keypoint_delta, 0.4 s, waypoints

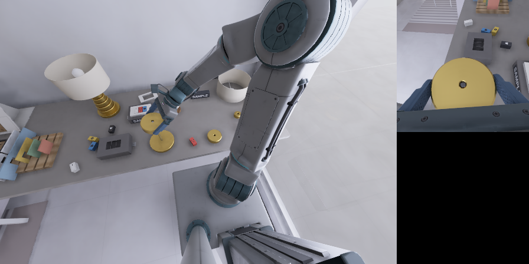R -198 470 336, -69 64 -33, -43 0 90, 103. Base. Head -12 59. Camera 657, 0 85 52, 100 0 0

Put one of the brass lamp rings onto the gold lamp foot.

R495589497503510513512510495 B500500500 E500499
